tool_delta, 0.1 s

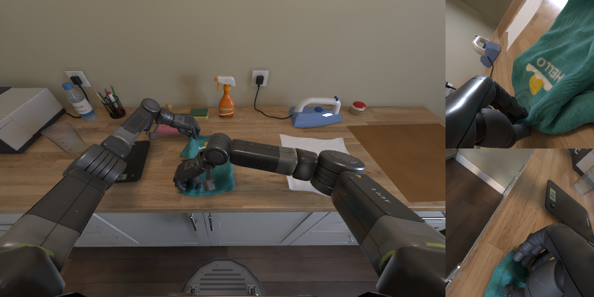R -118 541 299, -1 100 0, -100 -1 4, 34, tips 15 22 124, 21 71 125, 4 71 125, -12 71 121, -28 73 109. L -134 536 564, 24 93 27, -97 24 6, 0, tips 16 -38 126, 23 -52 126, 4 -53 126, -12 -47 121, -28 -49 110. Base. Head 0 48. Camera 1480, 0 74 67, 100 0 0

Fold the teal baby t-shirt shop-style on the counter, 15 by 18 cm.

R499500513500500500499t500499501i500500500m500500500r500499500l501500500 L500500500t502473489i496516493m501508496r500500500l500500500 B500500500 E499499
